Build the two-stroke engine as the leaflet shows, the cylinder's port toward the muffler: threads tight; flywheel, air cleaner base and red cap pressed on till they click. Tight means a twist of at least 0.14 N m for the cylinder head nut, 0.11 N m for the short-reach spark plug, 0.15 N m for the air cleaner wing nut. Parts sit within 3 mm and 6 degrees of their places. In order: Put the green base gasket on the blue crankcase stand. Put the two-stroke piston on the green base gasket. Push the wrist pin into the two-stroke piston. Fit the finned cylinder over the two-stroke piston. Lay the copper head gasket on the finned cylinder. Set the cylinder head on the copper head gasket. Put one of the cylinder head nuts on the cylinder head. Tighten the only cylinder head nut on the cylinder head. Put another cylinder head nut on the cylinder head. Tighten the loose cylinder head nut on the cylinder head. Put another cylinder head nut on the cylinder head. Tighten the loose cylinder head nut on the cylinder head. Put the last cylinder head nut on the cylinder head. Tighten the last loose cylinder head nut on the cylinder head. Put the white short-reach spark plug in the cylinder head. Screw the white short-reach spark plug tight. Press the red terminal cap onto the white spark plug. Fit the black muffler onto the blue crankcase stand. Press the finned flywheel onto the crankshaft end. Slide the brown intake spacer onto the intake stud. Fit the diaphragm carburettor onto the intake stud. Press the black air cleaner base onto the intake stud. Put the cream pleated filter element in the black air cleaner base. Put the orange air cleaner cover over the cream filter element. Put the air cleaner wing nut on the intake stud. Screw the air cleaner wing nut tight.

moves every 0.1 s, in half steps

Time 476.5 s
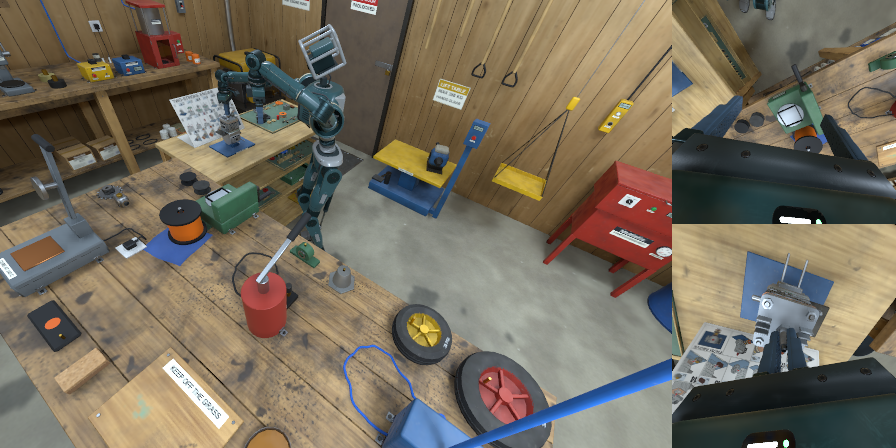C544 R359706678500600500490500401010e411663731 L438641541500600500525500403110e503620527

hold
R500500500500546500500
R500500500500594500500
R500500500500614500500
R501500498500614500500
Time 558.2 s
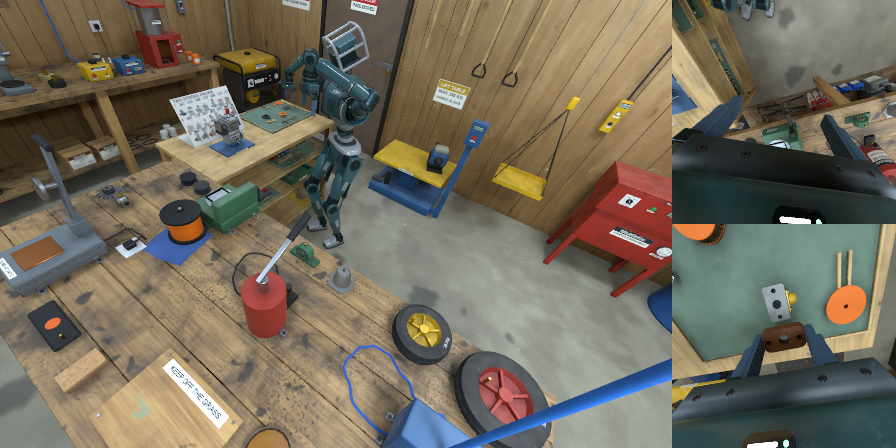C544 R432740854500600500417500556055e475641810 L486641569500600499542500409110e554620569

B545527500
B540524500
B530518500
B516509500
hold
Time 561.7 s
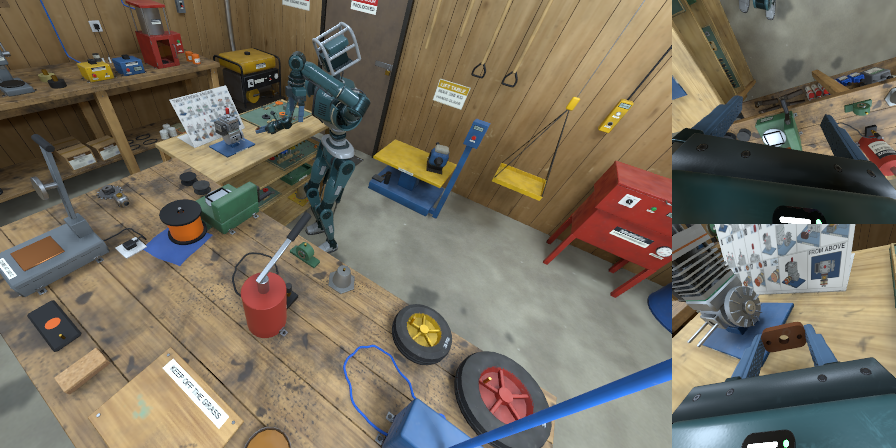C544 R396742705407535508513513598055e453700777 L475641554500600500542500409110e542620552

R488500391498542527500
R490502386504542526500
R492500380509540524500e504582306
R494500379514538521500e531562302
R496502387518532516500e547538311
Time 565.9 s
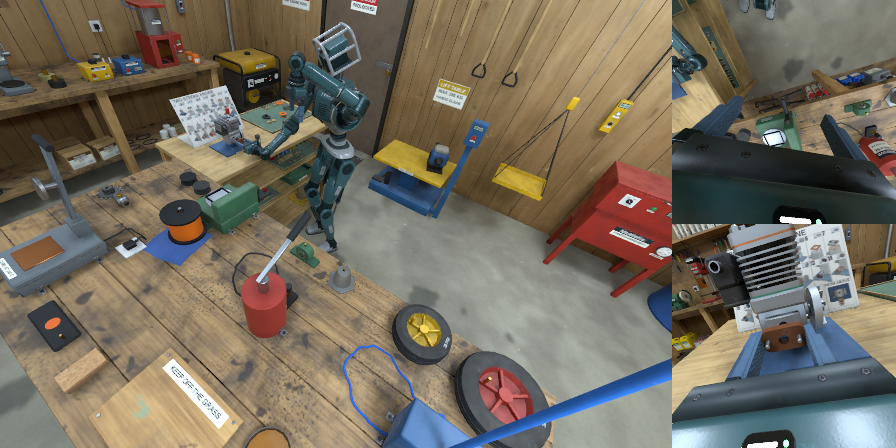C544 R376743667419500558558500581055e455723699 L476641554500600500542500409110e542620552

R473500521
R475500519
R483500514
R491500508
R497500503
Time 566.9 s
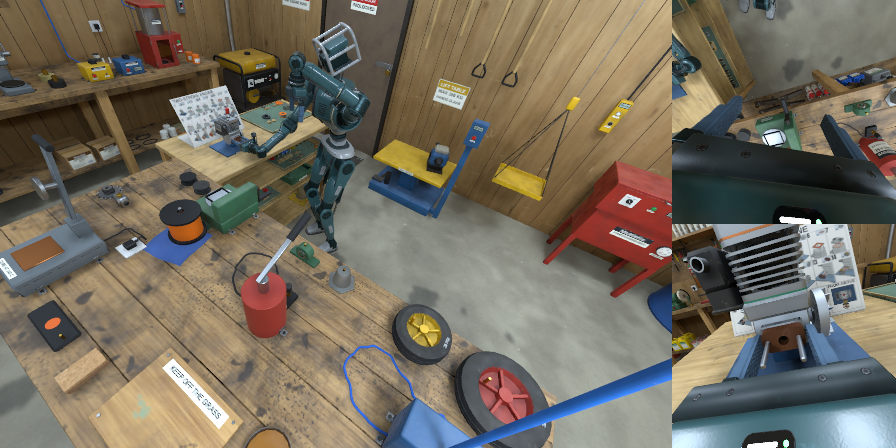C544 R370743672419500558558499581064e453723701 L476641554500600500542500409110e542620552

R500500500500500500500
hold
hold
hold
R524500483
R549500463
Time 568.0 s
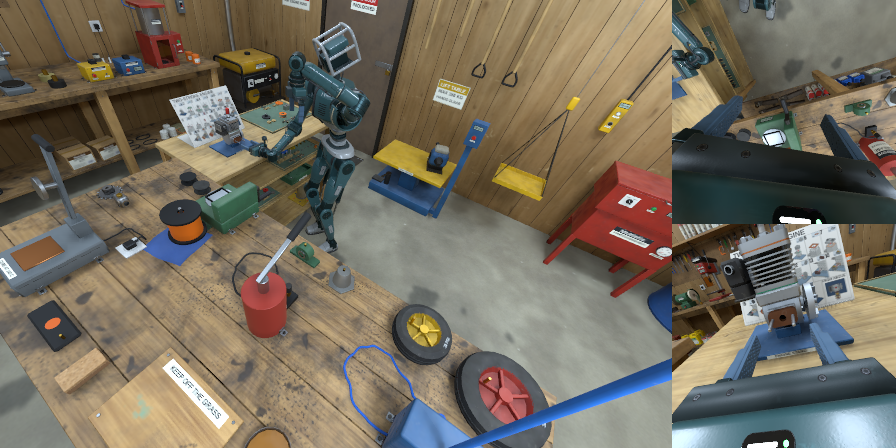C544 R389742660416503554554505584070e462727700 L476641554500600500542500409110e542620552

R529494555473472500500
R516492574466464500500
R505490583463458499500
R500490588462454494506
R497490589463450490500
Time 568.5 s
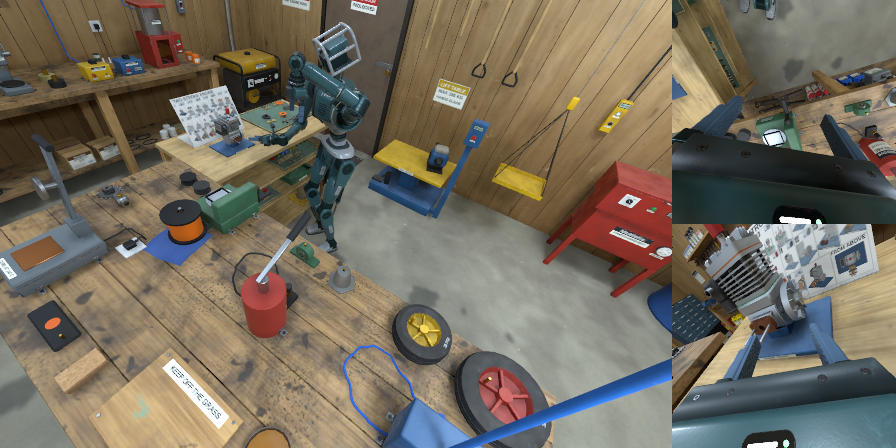C544 R393740680403517519524532592071e468732741 L476641554500600500542500409110e542620552

R496490591464450489500
R497490589471452487500
R498492587478454483500
R496492585486460479500
R497494577492468479500
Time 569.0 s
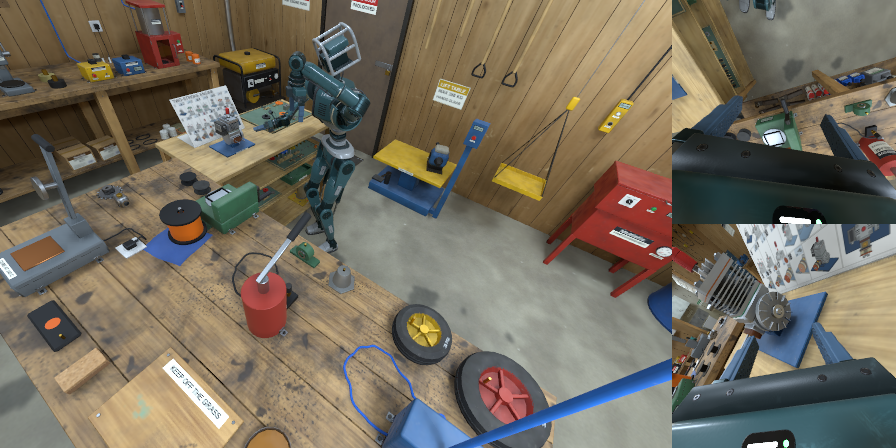C544 R392738704409531472492554584076e467698786 L476641554500600500542500409110e542620552

R499496571498476479500
R497498568502480480500
R498500566503484476500
R499502571508488469500e444336472
R498500579510490468500
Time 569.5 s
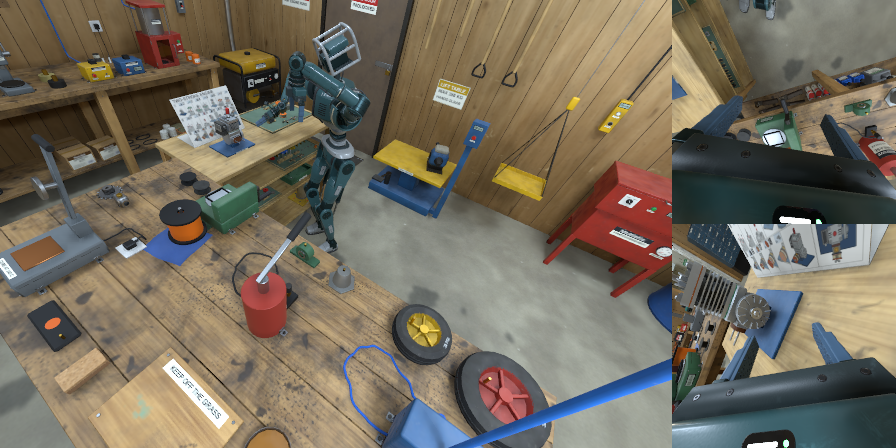C544 R393738721426551456488555583076e454653790 L475641554500600500542500409110e542620552

R497498596514496462500
R503504616521504448500
R504504633527514439500
R508502641529524434500
R511502638527532433500
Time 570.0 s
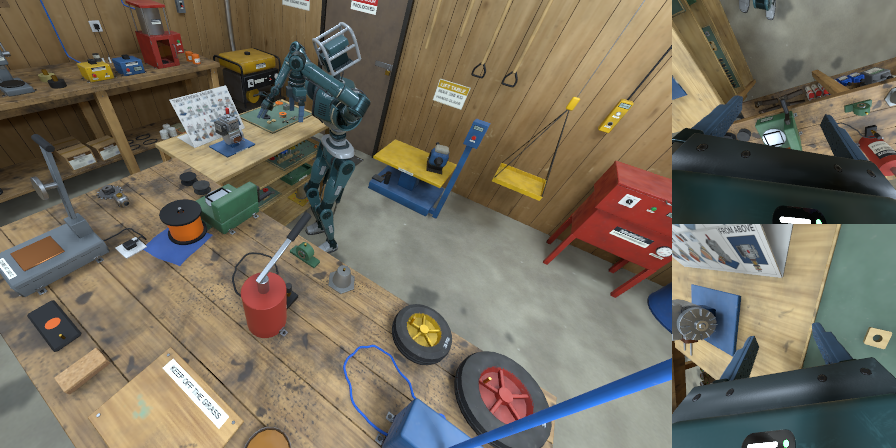C544 R393738753458587474518536592076e455628784 L476641554500600500542500409110e542620552

R514500634526536437500
R517500633524538445500
R517500631519534454500
R518502629513526466500
R519502627
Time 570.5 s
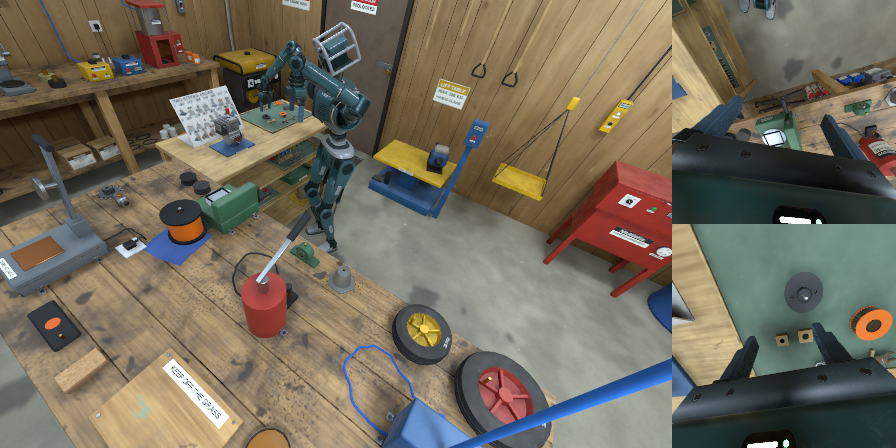C544 R398738789498600499555502584076e450628780 L476641554500600500542500409110e542620552

R523504627503504497500
R528504624
R533506622
R540510620
R549514616
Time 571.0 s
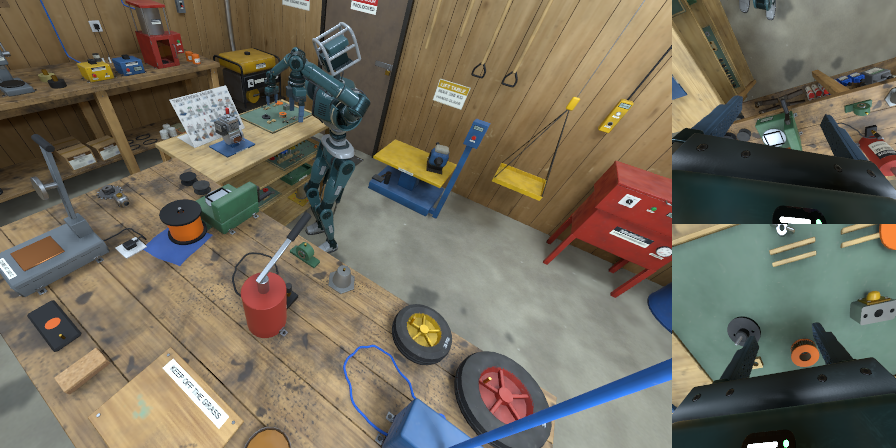C544 R406739823500600500556500583076e457640789 L476641554500600500542500409110e542620552

R559516611
R567518599
R573520582
R569520561
R554520540
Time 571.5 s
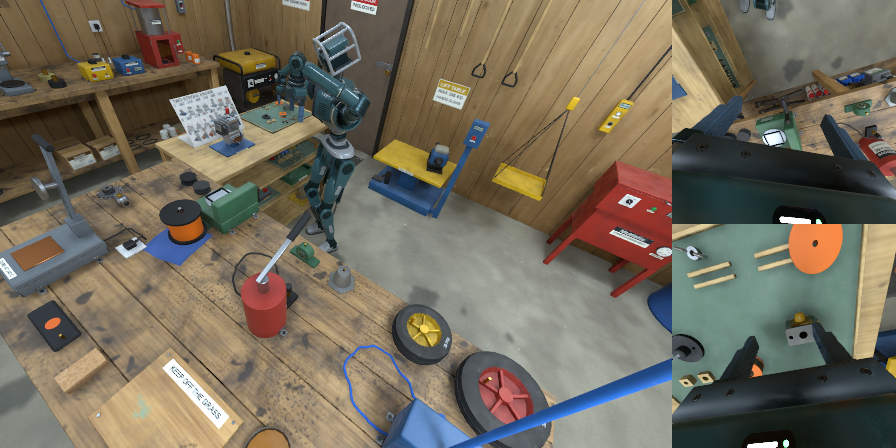C544 R424744847500600500556500583076e460651793 L476641554500600500542500409110e542620552

R535516522
R516508509
hold
R501502498500500500500
hold
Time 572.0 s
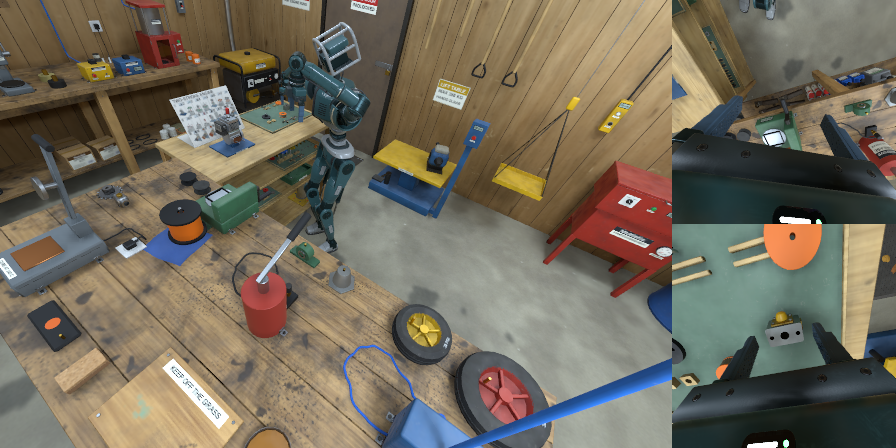C544 R428746850500600500556500583076e461652794 L476641554500600500542500409110e542620552

hold
hold
R506506495
R513514492501500498500
R510522495
R504530499501500498492
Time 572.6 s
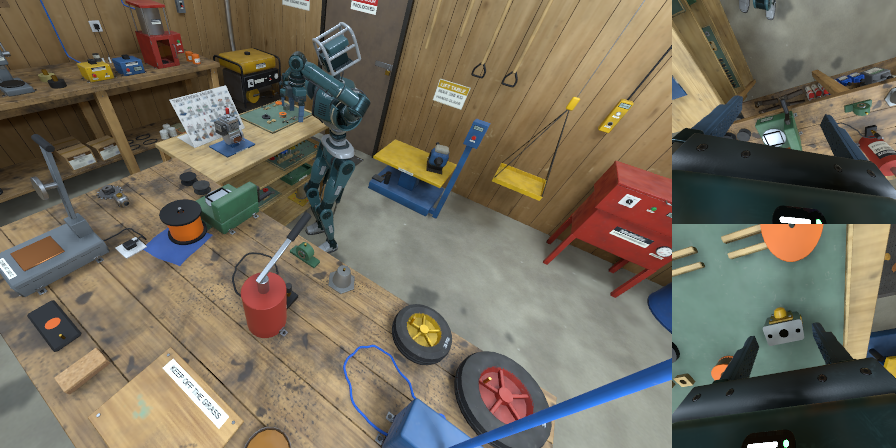C544 R430749848501600500556499583076e461652794 L476641554500600500542500409110e542620552

R500534500
R498532499
R498524499
R500514500
hold
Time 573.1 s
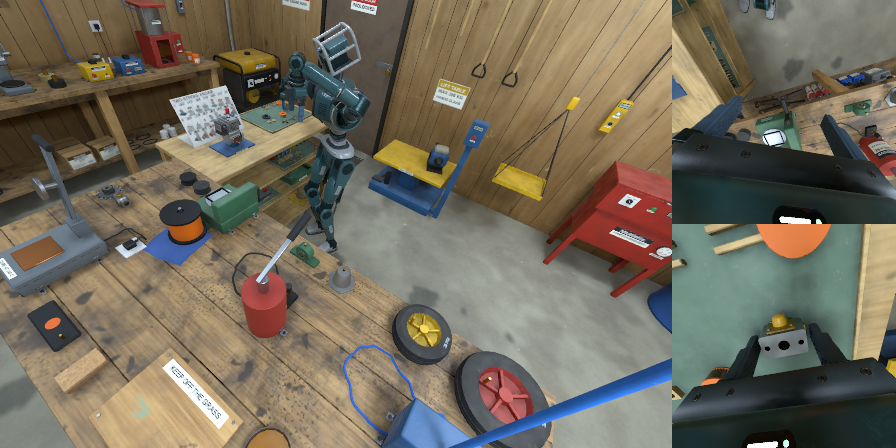C544 R430756848501600500556499583068e460659794 L476641554500600500542500409110e542620552

hold
R500500500500500500477
hold
hold
hold
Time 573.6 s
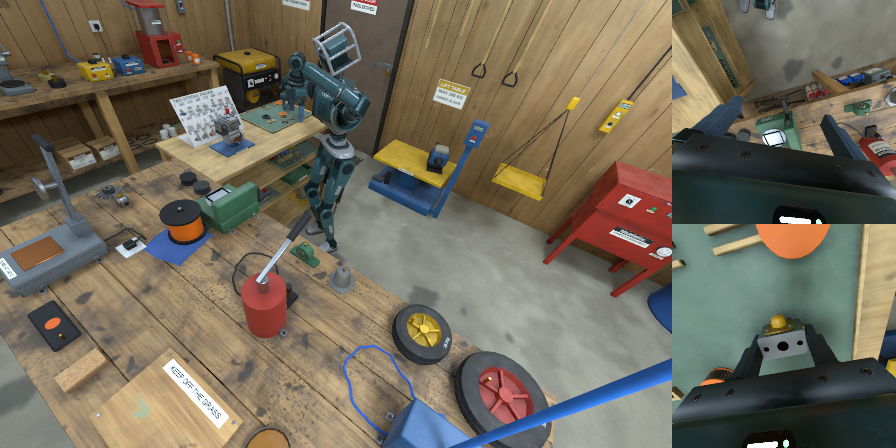C544 R430756849501600501556499583056e460659794 L476641554500600500542500409110e542620552

hold
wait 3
R501472498
R500444494
R495428475
R490434446
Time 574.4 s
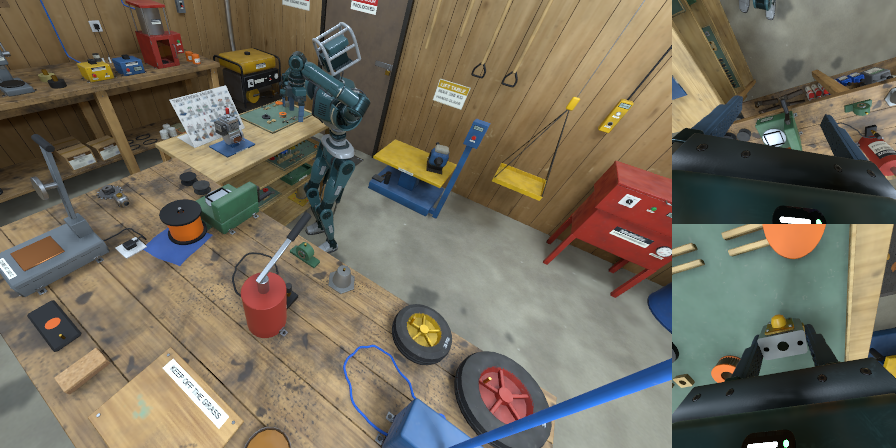C544 R430747846501600501556499583055e461648793 L476641554500600500542500409110e542620552

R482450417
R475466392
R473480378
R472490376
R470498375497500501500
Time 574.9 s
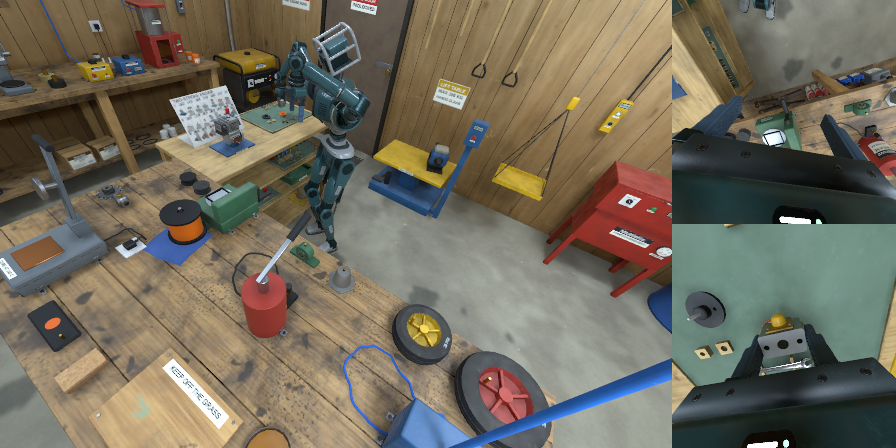C544 R423739818501600501556498583055e458626784 L476641554500600500542500409110e542620552

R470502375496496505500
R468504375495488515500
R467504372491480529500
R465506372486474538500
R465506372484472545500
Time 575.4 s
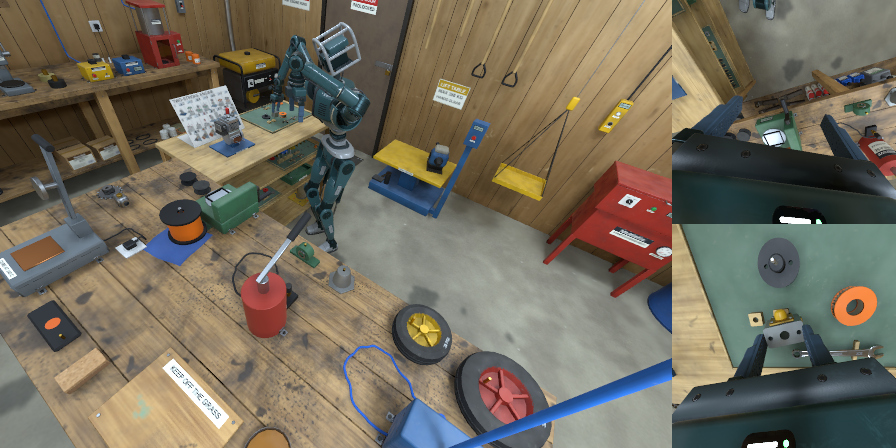C544 R414740784482598494543514589045e458619779 L476641554500600500542500409110e542620552

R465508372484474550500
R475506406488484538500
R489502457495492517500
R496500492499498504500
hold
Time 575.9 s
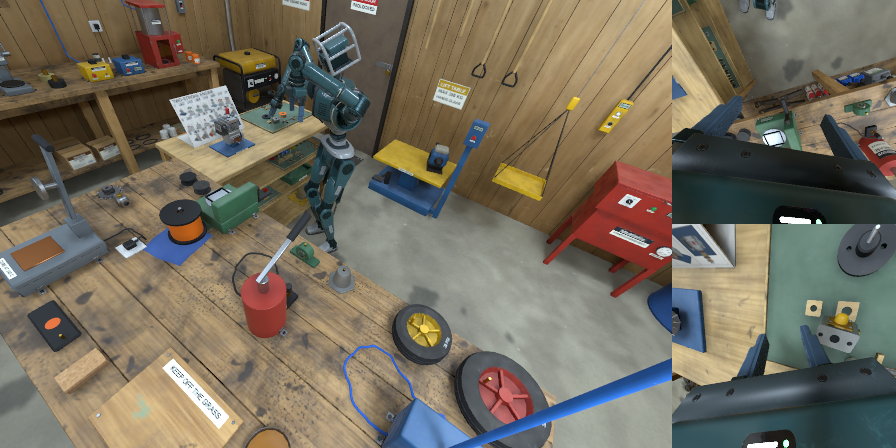C544 R409741764459590482525530592045e463623785 L476641554500600500542500409110e542620552

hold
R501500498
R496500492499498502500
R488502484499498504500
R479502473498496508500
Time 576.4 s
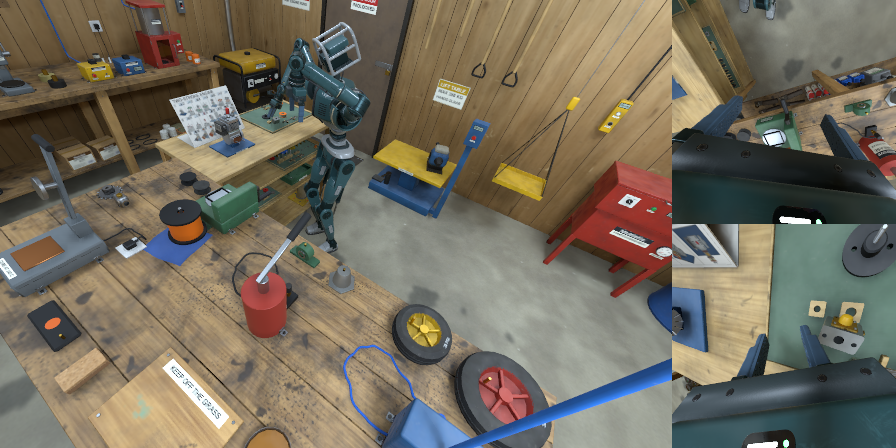C544 R408741763458589481524531592045e462624785 L476641554500600500542500409110e542620552

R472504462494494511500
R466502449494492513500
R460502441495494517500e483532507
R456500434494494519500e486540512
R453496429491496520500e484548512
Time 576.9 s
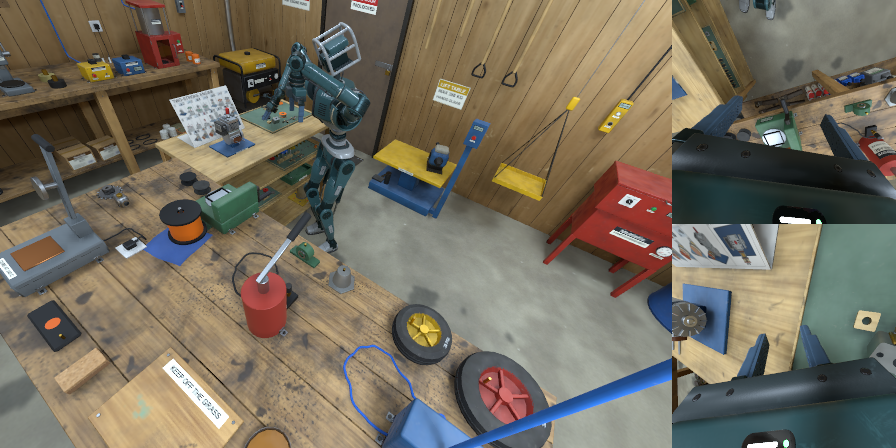C544 R398741749448581474514538592045e458632787 L476641554500600500542500409110e542620552

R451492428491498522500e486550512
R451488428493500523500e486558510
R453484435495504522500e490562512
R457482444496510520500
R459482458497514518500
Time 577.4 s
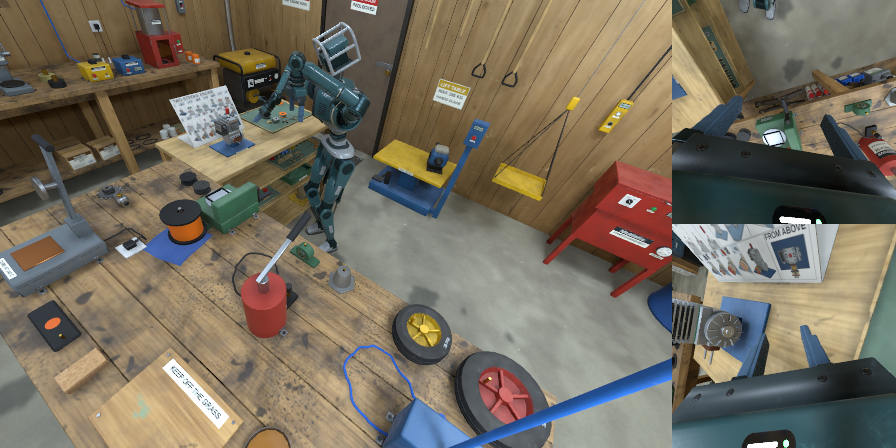C544 R386738731432568472508545589045e454647789 L476641554500600500542500409110e542620552

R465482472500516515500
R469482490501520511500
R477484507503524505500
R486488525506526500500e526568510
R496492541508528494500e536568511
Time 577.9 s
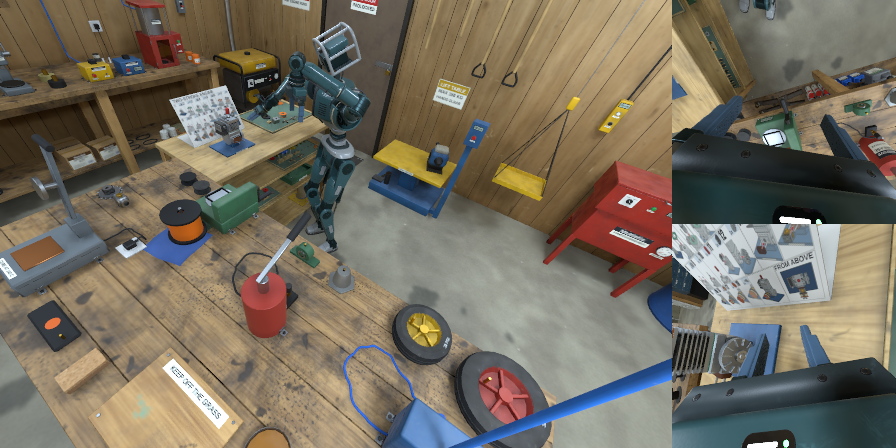C544 R378733730423563488523544587045e458666793 L476641554500600500542500409110e542620552

R509498557509528486500e545566510
R518500569510526482500e549556509
R528504576510524480500e552548508
R538504579510522476500e555544507
R548506580508520473500e557538505
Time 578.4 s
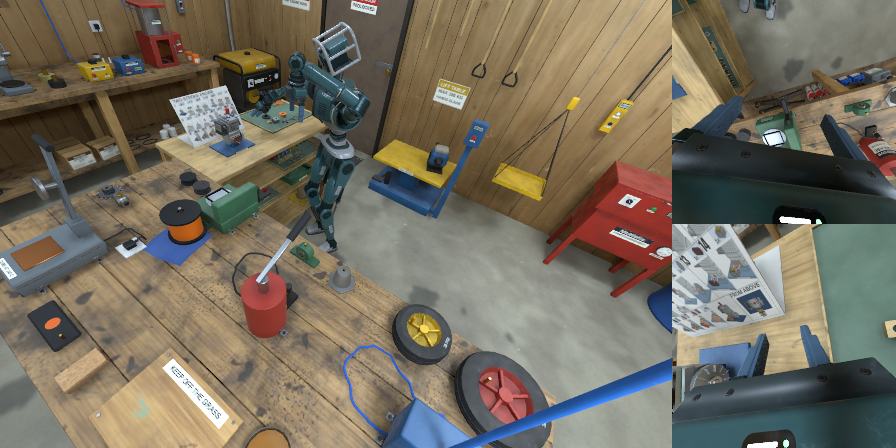C544 R384734749436576511549530582045e472681795 L476641554500600500542500409110e542620552

R555504578506516473500e558530503
R562504576505514472500e558526502
R564502570505512472500e554522500
R564500564504510474500e550514501
R562496557501508477500
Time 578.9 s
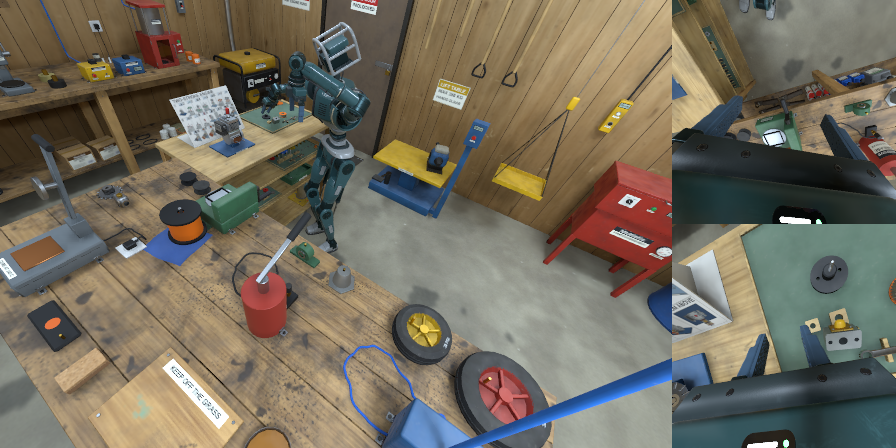C544 R401735769459589521565512575045e488687796 L476641554500600500542500409110e542620552

R558494550500506479500
R550494541502504482500
R542496532500502485500
R534496525499502489500
R524496518500502492500
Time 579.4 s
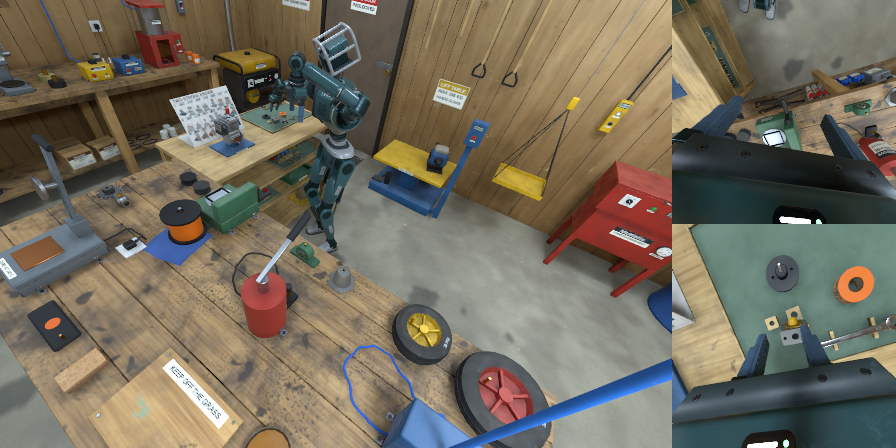C544 R414733780474594522568502573045e498688795 L476641554500600500542500409110e542620552

R513498511
R505498504501500498500
hold
hold
hold
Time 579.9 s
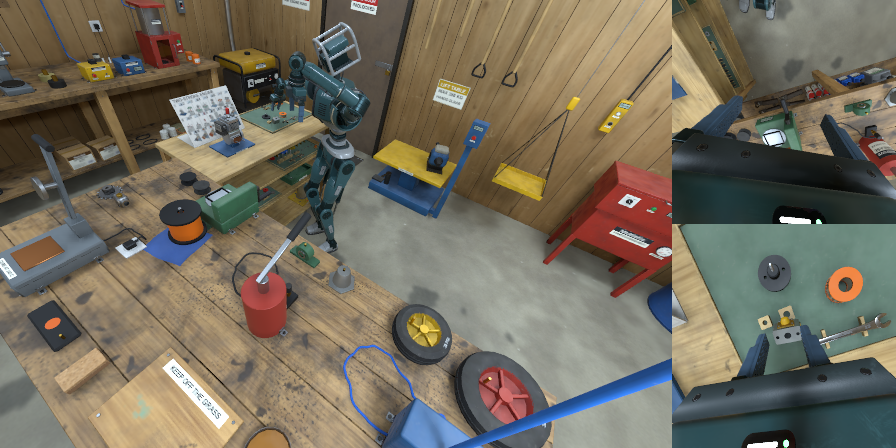C544 R416733781476594523568500573045e499688795 L476641554500600500542500409110e542620552

R500528500e504528487
R498556499e508552475
R498562499e508554473
R498550499498500499531e508534482
R500528500
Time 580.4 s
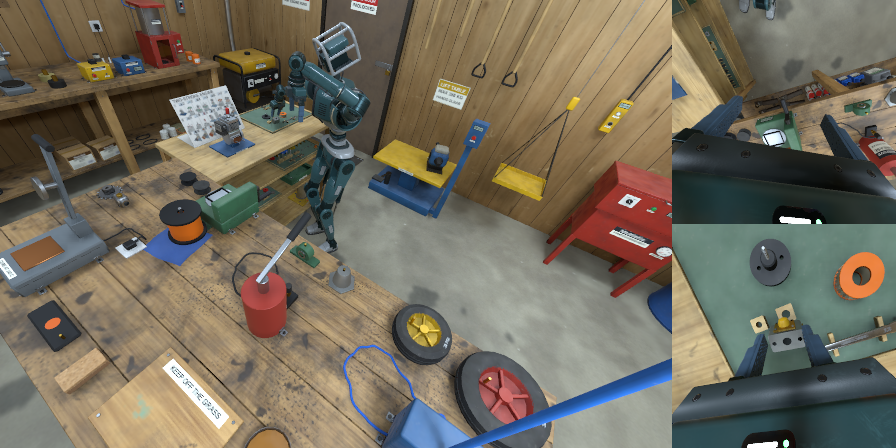C544 R416745781477595522569500573054e500698791 L476641554500600500542500409110e542620552

hold
hold
R500500500
hold
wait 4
R503504497502500501500
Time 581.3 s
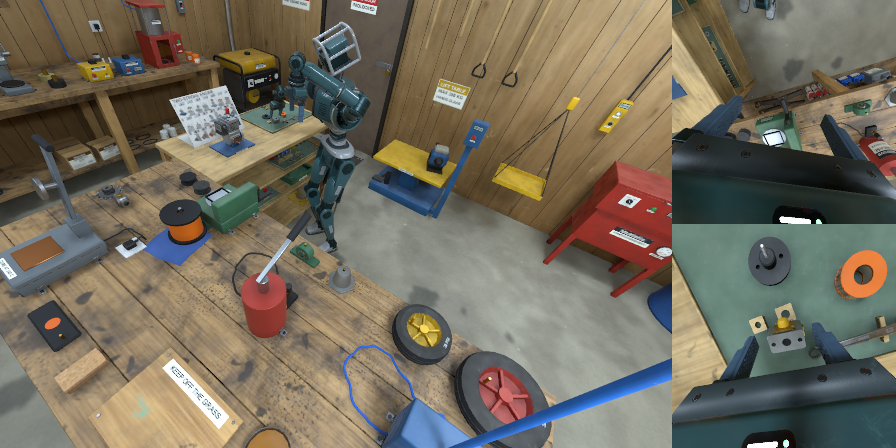C544 R416745781477595522569500573076e500698790 L476641554500600500542500409110e542620552

R506508495
R505518497503500499500
R502528501503500499492
R500534500
R500532500
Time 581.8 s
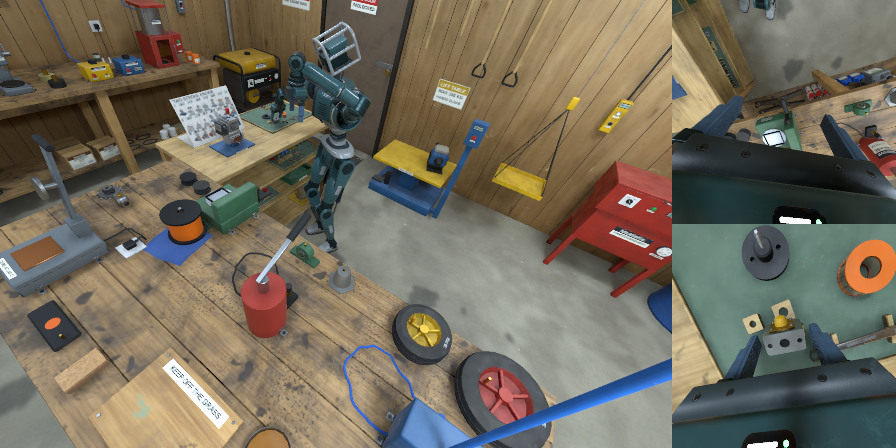C544 R417751780477594524568498573068e501699790 L476641554500600500542500409110e542620552

R500522500
R500514500
hold
hold
R501500498500500500477
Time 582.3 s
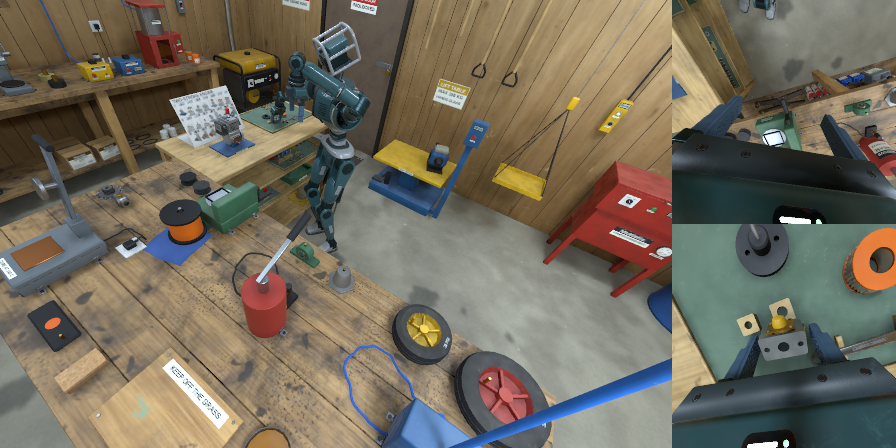C544 R417755780477594524569498573068e501699789 L476641554500600500542500409110e542620552

hold
R500500500
hold
hold
hold
R498476499499500502500
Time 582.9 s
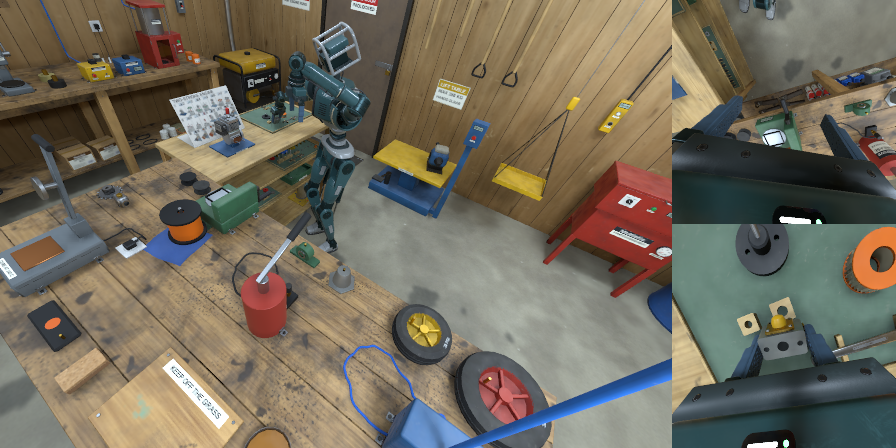C544 R417755780477594524568498573055e501699789 L476641554500600500542500409110e542620552

R497456497
R483454480501496504500
R469466459501492509500
R456478425501486517500
R450486398500480525500
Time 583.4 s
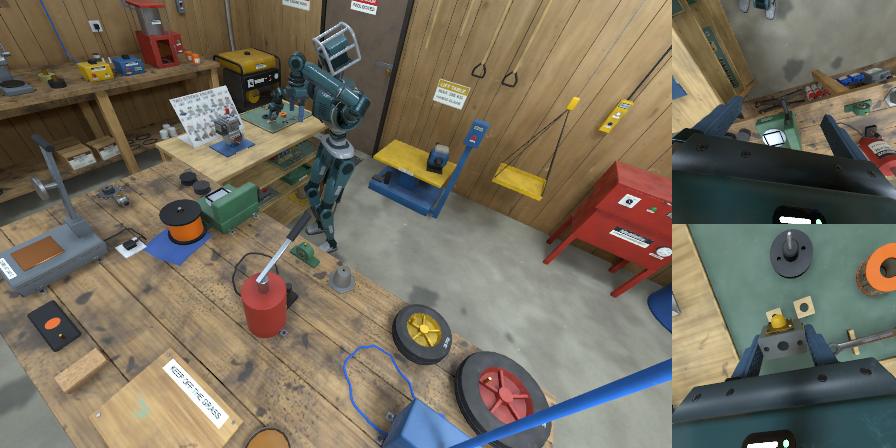C544 R411746771469592522564503577055e496698790 L475641554500600500542500409110e542620552

R454490381501478530500e459522489
R461492372502476534500e462530482
R467490370504478539500e464538474
R476490371506480542500e466548460
R482492371508486542500e470566442
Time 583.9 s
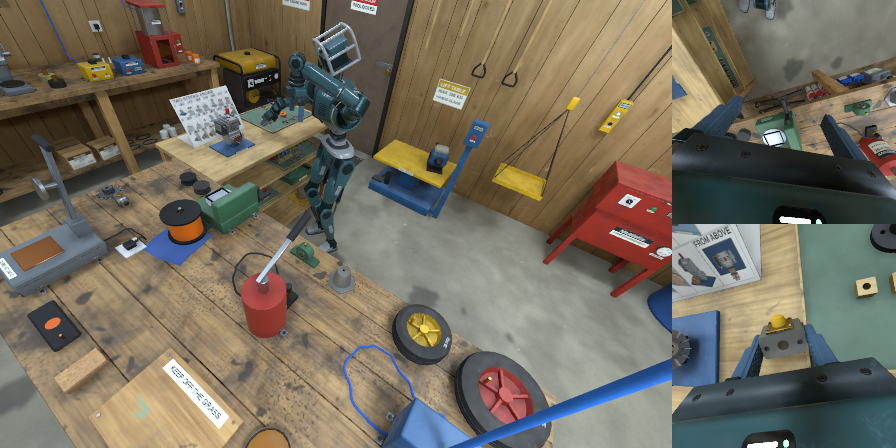C544 R401743738437576517544517588055e485707784 L475641554500600500542500409110e542620552

R486490372510490541500e475580421
R490490373513496540500e479588399
R492490374515502540500
R496488373519508540500
R499488376522512536500
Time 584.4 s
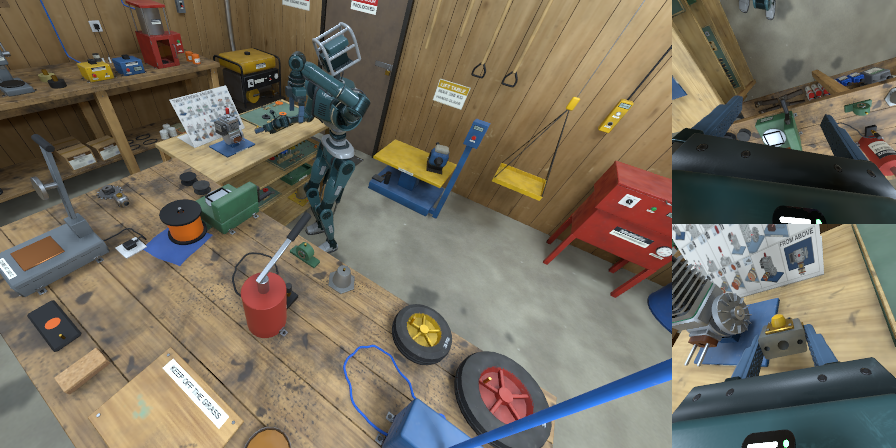C544 R398741704415546525537519591055e479729756 L476641554500600500542500409110e542620552

R501492377523516532500
R502494379525520529500
R501496377528522525500
R500498380526522523500
R492504393524518518500
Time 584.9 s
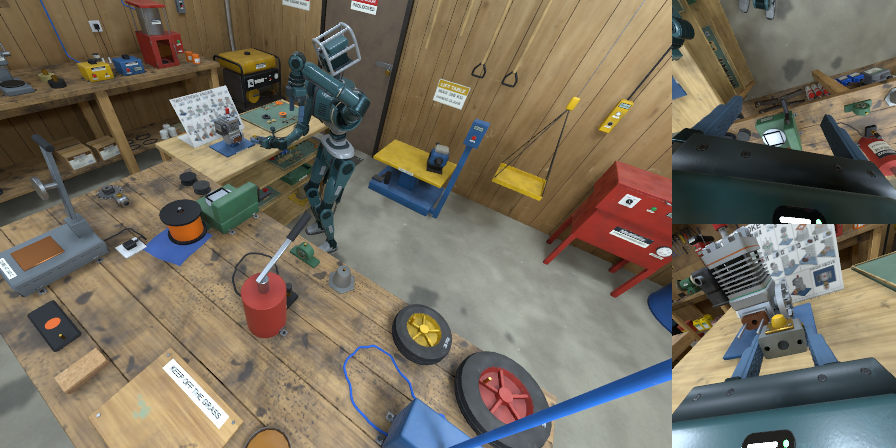C544 R399740671414514548550509586055e472734715 L476641554500600500542500409110e542620552

R483510409522516511500
R469512440517512507500
R458510472511508504500
R455508503506504500500
R459504518504502499500
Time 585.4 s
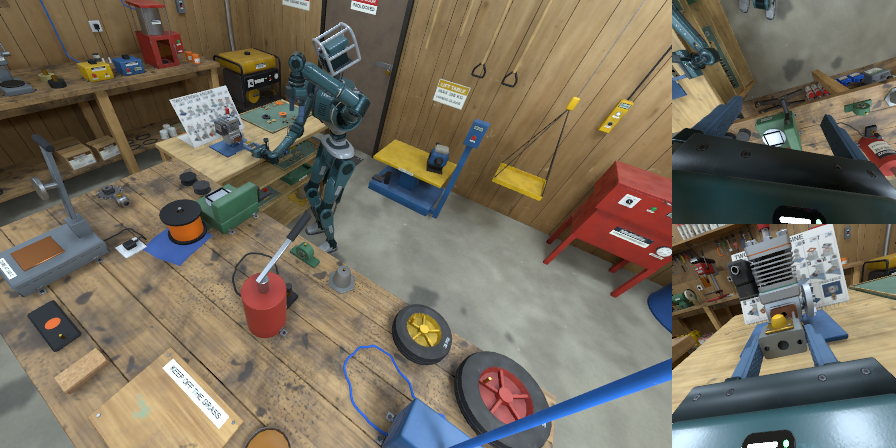C544 R390742657418501558558501582055e464725692 L475641554500600500542500409110e542620552

R475502519502502501500
hold
hold
hold
hold
hold
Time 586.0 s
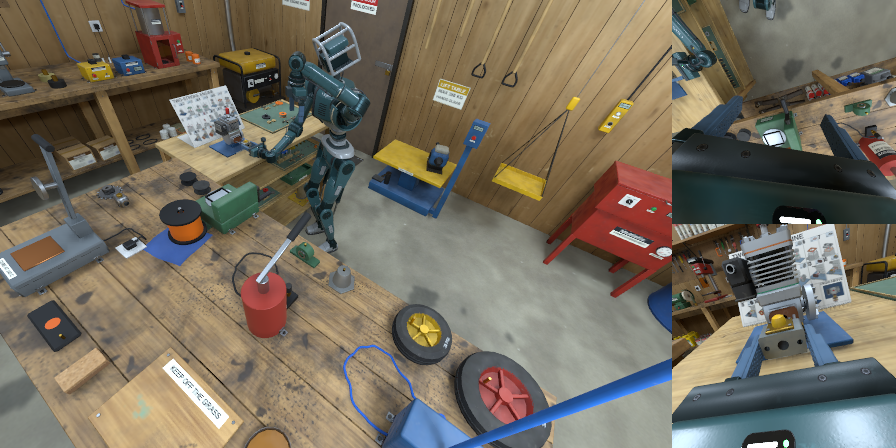C544 R387742659419500558558500581055e463725693 L476641554500600500542500409110e542620552

R500500500
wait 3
R497500501
R494500505
R491500508
R491498508499500502500
R492498506
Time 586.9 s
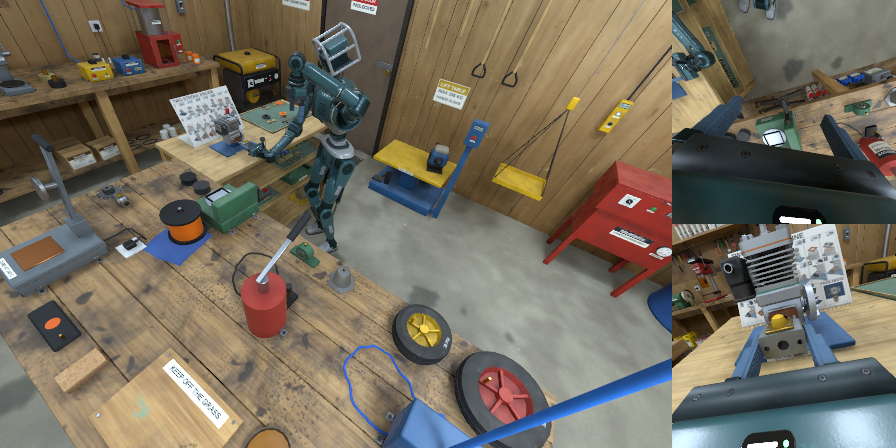C544 R386742661419500558558501581055e462725694 L476641554500600500542500409110e542620552

R492498506
R494500506
R494500505
R494500505
R492500504
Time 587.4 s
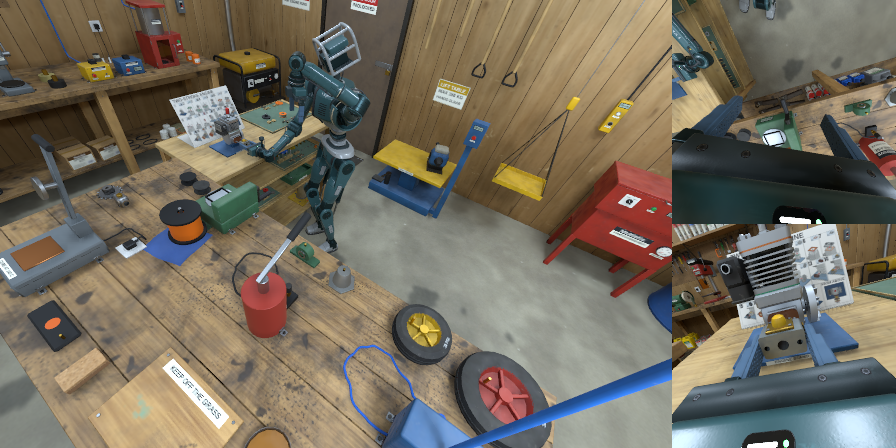C544 R384742662419499558558501581055e461725695 L476641554500600500542500409110e542620552

R492500506
R494500505
R497500503
hold
hold
hold
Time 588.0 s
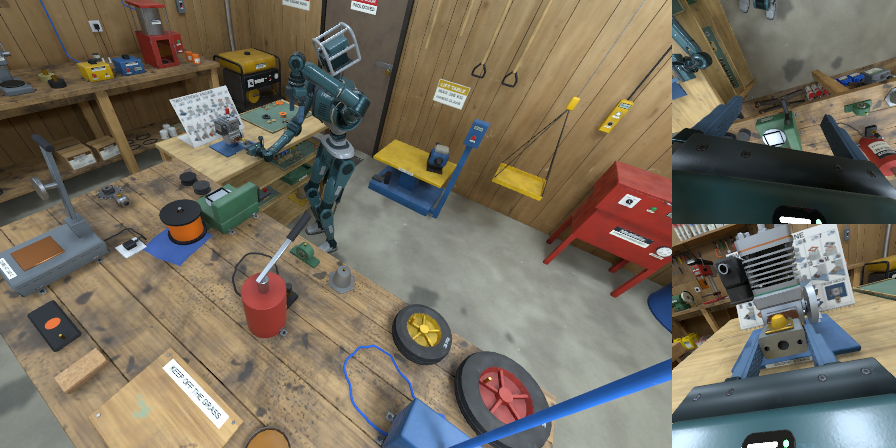C544 R382742663419499558558501581055e460725695 L476641554500600500542500409110e542620552

R487500508
R476500517
R470500522
R473500521
R479500514
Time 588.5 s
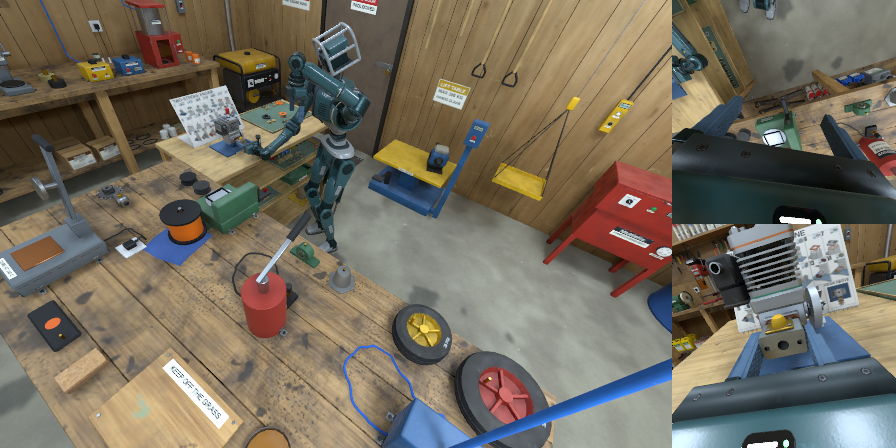C544 R377742667419499558558501581055e458724698 L476641554500600500542500409110e542620552

R489500509
R494500505
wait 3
R500500500
hold
hold
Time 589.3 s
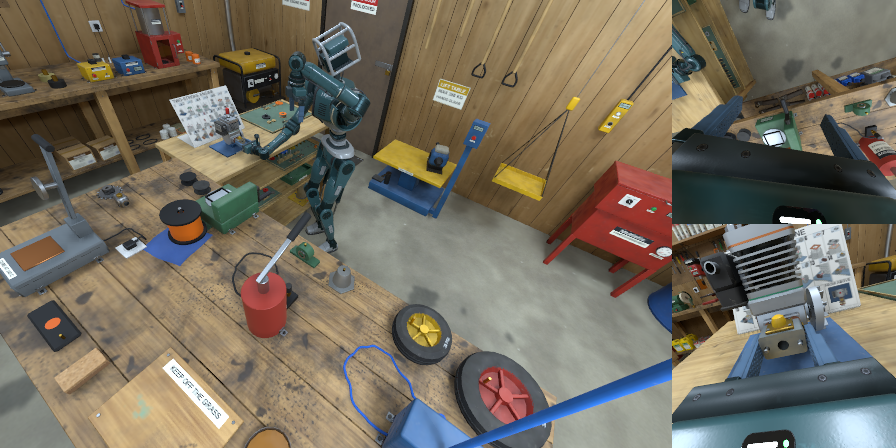C544 R376742668419499558558501581055e457724698 L476641554500600500542500409110e542620552

hold
R499500502500500500515
hold
hold
hold
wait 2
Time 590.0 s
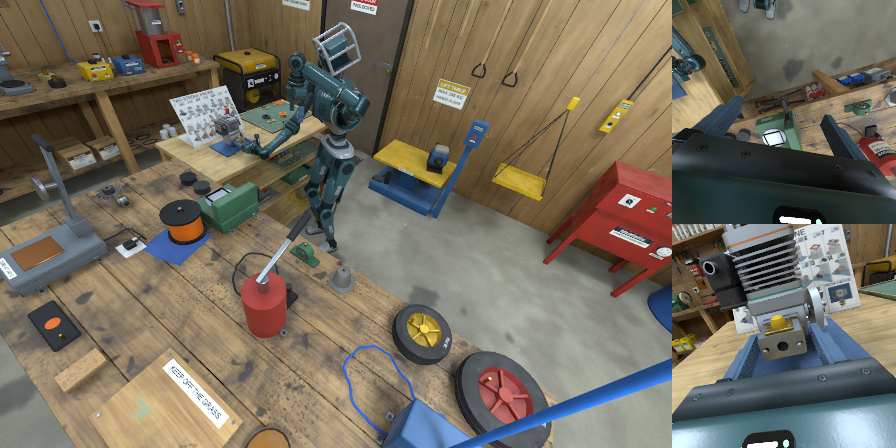C544 R375742668419499558558501581070e457724698 L476641554500600500542500409110e542620552

R522500482
R546500466
R563498459
R567496467
R567494494
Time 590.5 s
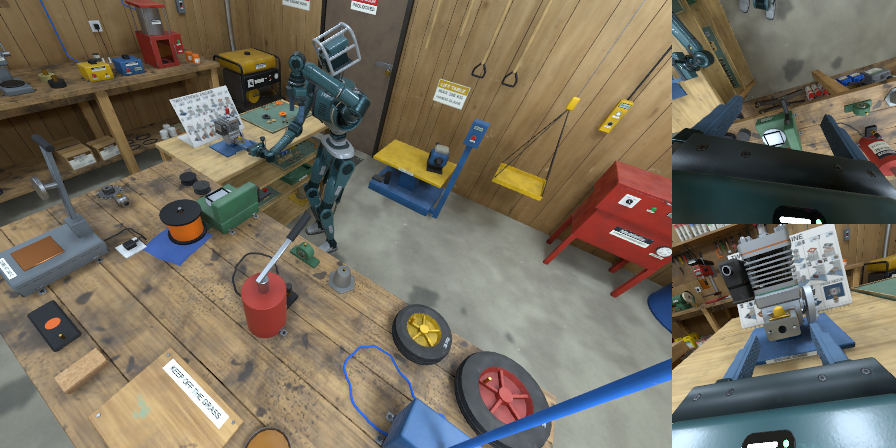C544 R387742661419499558558501581070e463726695 L476641554500600500542500409110e542620552

R559490527500500500518e543534543
R543488570499500497500e557542571
R524488602496500492500e554540595
R508492620490500486500e538528606
R494496624486500479500
